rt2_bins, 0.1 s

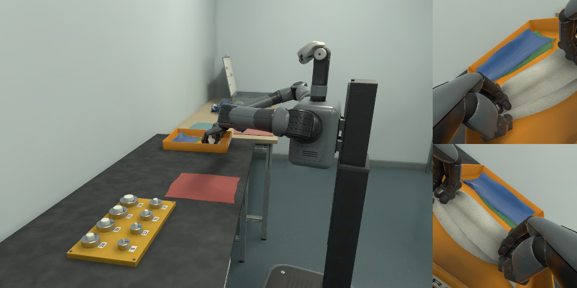R 630 -360 21, 6 9 -99, 95 30 8, 2, tips 18 43 118, 25 59 122, 6 65 123, -14 66 121. L 602 -194 21, 10 -6 -99, -98 -16 -9, 9, tips 18 -39 120, 25 -62 123, 6 -67 123, -14 -66 121. Base. Camera -72 1352 523, 37 -89 -28, -92 -39 2

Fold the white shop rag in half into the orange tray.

0 129 128 128 128 128 128 255 128 129 128 128 127 128 128 127 128 128 127 128 129 128 128 128 128 128 255 128 128 128 128 129 128 128 129 128 128 129 128 128 128 128
